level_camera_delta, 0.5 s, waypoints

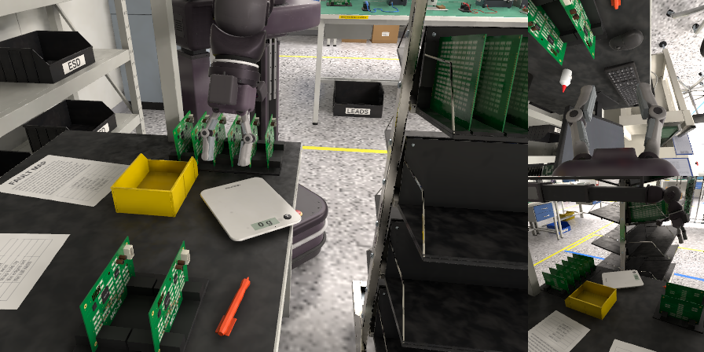R -54 258 512, -12 92 -37, 95 0 -32, 42. Camera 548, 0 49 87, 100 0 0

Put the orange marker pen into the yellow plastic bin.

R500618500500500500500
